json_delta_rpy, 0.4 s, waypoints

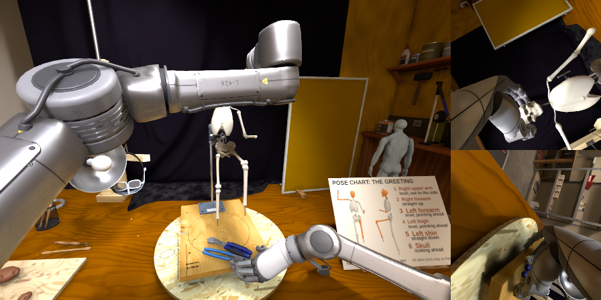R 598 -77 67, 73 44 -52, -61 77 -20, 79, tips 11 4 133, 25 99 135, -9 98 134, -22 99 131. L 735 -4 589, 55 81 -18, -83 56 -1, 49, tips 13 -19 134, 25 -84 136, 7 -86 136, -12 -79 132. Base. Head 0 15. Camera 144 -2 543, 97 0 -26, 0 -100 0

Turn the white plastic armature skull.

{"right": {"position": {"x": 2.1, "y": -2.2, "z": -20.2}, "rotation": {"roll": -4.6, "pitch": 0.0, "yaw": 0.0}, "thumb": {"thumb_x": -0.1, "thumb_y": 0.1, "thumb_z": 0.0}, "middle": {"middle_x": 36.0, "middle_y": -2.5, "middle_z": 1.0}, "ring": {"ring_x": 1.9, "ring_y": -0.4, "ring_z": 0.2}}, "left": {"position": {"x": 2.9, "y": 0.0, "z": -1.9}, "rotation": {"roll": 0.0, "pitch": 0.2, "yaw": 0.0}, "grip": 0.72, "thumb": {"thumb_x": -2.0, "thumb_y": 13.2, "thumb_z": 0.0}, "index": {"index_x": -0.1, "index_y": -11.9, "index_z": 0.0}, "middle": {"middle_x": 0.0, "middle_y": -12.5, "middle_z": 0.0}, "ring": {"ring_x": 0.0, "ring_y": -17.3, "ring_z": 0.0}}}
